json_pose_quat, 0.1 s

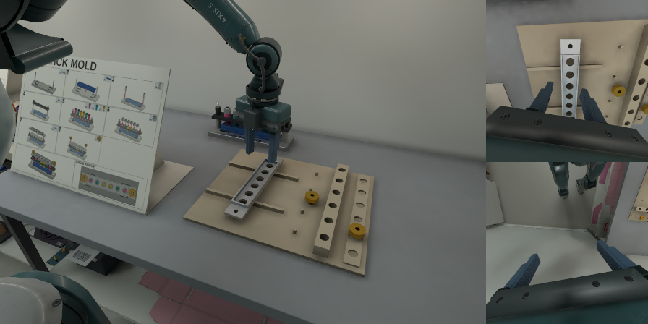R 317 -153 492, 0 0 -100, 0 100 0, 110. L 238 532 83, 0 0 -100, 83 -56 0, 52. Base. Camera 246 -42 425, -7 84 -54, 100 8 0
{"right": {"position": [0.317, -0.153, 0.492], "rotation": [0.000, 0.000, -1.000, 0.000], "gripper": 0.110}, "left": {"position": [0.238, 0.532, 0.083], "rotation": [0.001, -0.884, -0.468, 0.001], "gripper": 0.052}, "base": [0.000, 0.000, 0.000]}

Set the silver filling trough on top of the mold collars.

{"left": {"position": [0.235, 0.514, 0.077], "rotation": [0.001, -0.852, -0.524, 0.001]}}
